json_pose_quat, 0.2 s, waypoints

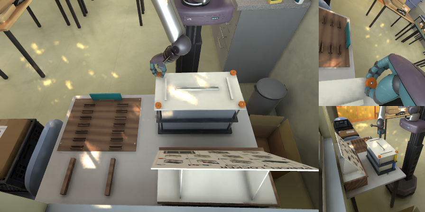R 340 -183 252, 0 0 -100, -57 -82 0, 17, tips 13 30 124, 23 60 125, 6 65 125, -10 41 57, -22 42 51. Base. Camera 999 -123 917, -57 -6 -82, -3 100 -6
{"arm": {"position": [0.340, -0.183, 0.252], "rotation": [0.001, -0.955, 0.298, -0.002], "gripper": 0.017, "thumb": [0.013, 0.030, 0.124], "index": [0.023, 0.060, 0.125], "middle": [0.006, 0.065, 0.125], "ring": [-0.010, 0.041, 0.057], "little": [-0.022, 0.042, 0.051]}, "base": [0.000, 0.000, 0.000]}

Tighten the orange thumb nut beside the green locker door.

{"arm": {"rotation": [0.001, -0.959, 0.284, 0.000], "gripper": 0.003, "thumb": [0.023, 0.066, 0.108], "index": [0.021, 0.045, 0.119], "middle": [0.005, 0.046, 0.117], "ring": [-0.010, 0.042, 0.056], "little": [-0.021, 0.041, 0.051]}}
